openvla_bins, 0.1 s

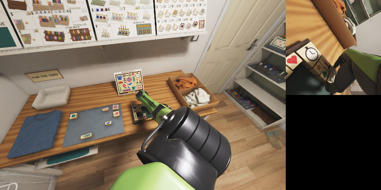R 101 149 905, 9 88 47, 97 -19 17, 31, tips 15 15 125, 15 79 126, 6 43 71, -10 40 63. Base. Head -52 49. Camera 828, 0 -66 -75

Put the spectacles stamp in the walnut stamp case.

128 128 129 128 128 128 73 128 128 128 128 128 128 128 128 128 128 128 128 128 128 128 128 128
